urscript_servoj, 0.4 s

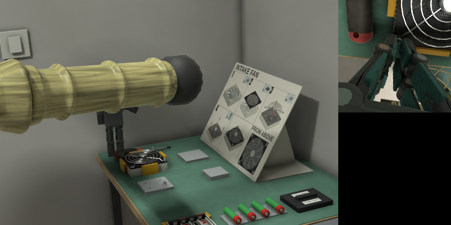R joints 84 2 81 84 -95 -80 -71, 681 265 53, 0 1 -100, -44 -90 0, 8. Torso joints 678. Base. Camera -109 -1119 631, 57 78 -28, 80 -60 -6
servoj([1.4719, 0.0299, 1.4139, 1.4642, -1.6501, -1.3975, -1.2388])
rq_move(237)
set_torso([0.678])
set_base([0.000, 0.000, 0.0000])

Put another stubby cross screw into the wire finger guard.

servoj([1.4713, 0.0278, 1.4109, 1.4622, -1.6507, -1.3948, -1.2383])
rq_move(254)
set_base([0.000, 0.000, -0.0002])
